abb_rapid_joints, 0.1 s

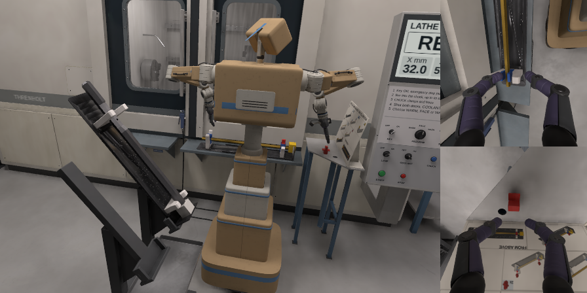R joints 100 57 -133 130 -79 -25 165, 235 -450 897, -1 -34 -94, 100 -1 0, 41, tips 0 -29 146, 0 28 147. L joints 79 63 -103 123 -53 -25 139, 354 302 896, 30 -18 -94, -95 0 -31, 39, tips 0 28 146, 0 -27 147. Torso joints 567. Base. Camera -1488 -84 1525, 90 16 -40, 20 -98 4
T_ROB_R: MoveAbsJ [99.6,56.6,-133.1,130.4,-79.0,-24.5,165.1], vmax, fine, tool0;
T_ROB_R: g_MoveTo 40.7;
T_ROB_R: Set_thumb [0.0,-29.1,146.1];
T_ROB_R: Set_index [0.0,28.2,146.7];
T_ROB_L: MoveAbsJ [79.4,63.4,-103.0,123.2,-53.0,-25.2,139.0], vmax, fine, tool0;
T_ROB_L: g_MoveTo 38.5;
T_ROB_L: Set_thumb [0.0,27.9,145.5];
T_ROB_L: Set_index [0.0,-27.2,146.8];
Set_torso [566.8];
Set_base [0.0,0.0,0.0];

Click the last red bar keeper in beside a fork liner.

T_ROB_R: MoveAbsJ [98.4,56.5,-133.2,129.5,-78.1,-25.4,164.5], vmax, fine, tool0;
T_ROB_R: g_MoveTo 41.2;
T_ROB_R: Set_thumb [0.0,-29.5,145.5];
T_ROB_R: Set_index [0.0,28.1,146.8];
T_ROB_L: g_MoveTo 38.8;
T_ROB_L: Set_thumb [0.0,27.9,145.6];
T_ROB_L: Set_index [0.0,-27.1,146.8];
Set_base [0.1,0.0,0.0];
